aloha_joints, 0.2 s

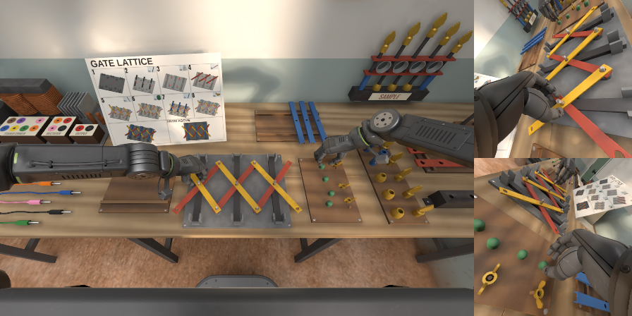R joints 80 61 -108 83 130 -48 -81, 495 -293 47, 0 0 -100, 18 98 0, 21, tips 12 23 104, 20 56 106, 5 56 105, -8 34 55, -18 33 50. L joints 80 56 -114 120 48 -31 29, 424 125 50, 1 0 -100, -58 82 0, 20, tips 13 -23 104, 20 -56 105, 6 -56 105, -8 -34 51, -18 -33 46. Torso joints 740. Base. Head 0 55. Camera 126 -1 599, 57 0 -82, 0 -100 0
[1.405, 0.971, -1.987, 2.096, 0.845, -0.547, 0.506, 0.25, 0.013, -0.023, 0.104, 0.020, -0.056, 0.105, 0.006, -0.056, 0.105, -0.008, -0.034, 0.051, -0.018, -0.033, 0.046, 1.389, 1.066, -1.882, 1.448, 2.269, -0.844, -1.419, 0.25, 0.012, 0.023, 0.104, 0.020, 0.056, 0.106, 0.005, 0.056, 0.105, -0.008, 0.034, 0.055, -0.018, 0.033, 0.050, 0.740, 0.000, 0.000, 0.000, 0.000, 0.959]

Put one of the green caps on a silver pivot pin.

[1.662, 1.092, -2.176, 2.103, 1.351, -0.453, -0.058, 0.25, 0.013, -0.023, 0.104, 0.020, -0.056, 0.105, 0.006, -0.056, 0.105, -0.008, -0.034, 0.054, -0.017, -0.033, 0.047, 1.393, 1.068, -1.883, 1.452, 2.267, -0.845, -1.415, 0.26, 0.013, 0.023, 0.104, 0.020, 0.056, 0.106, 0.005, 0.056, 0.105, -0.008, 0.034, 0.055, -0.017, 0.033, 0.049, 0.739, 0.000, 0.000, 0.000, 0.001, 0.958]
